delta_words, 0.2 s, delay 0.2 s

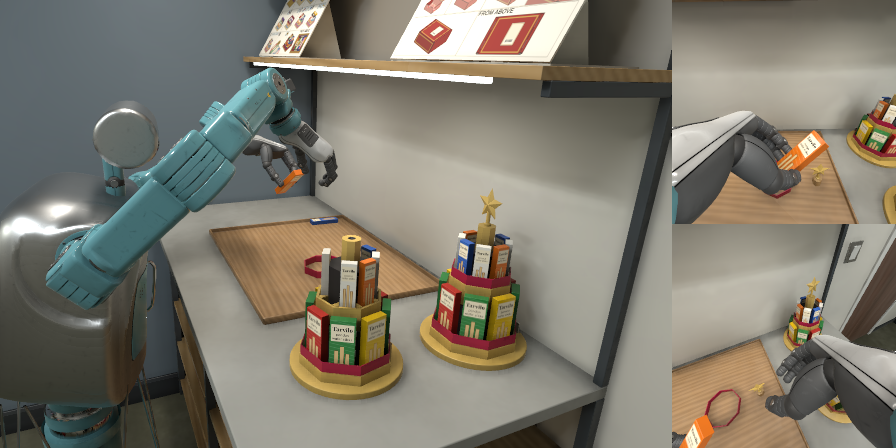R -38 236 1042, -3 78 62, 89 31 -35, 32, tips 15 23 125, 21 71 125, 5 70 125. L -114 287 1180, 45 77 -46, -72 0 -70, 23, tips 14 -27 124, 21 -65 125, 3 -65 125. Base. Camera 568, 1 32 95, 100 -3 0

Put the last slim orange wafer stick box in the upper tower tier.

R left 12 up 6 away 48 tipaway 3 cw 13 tipleft 12 open 1t500500500i500500500m500500500 L right 0 tipaway 0 close 15t500491498i500505499m500505498 B500500500
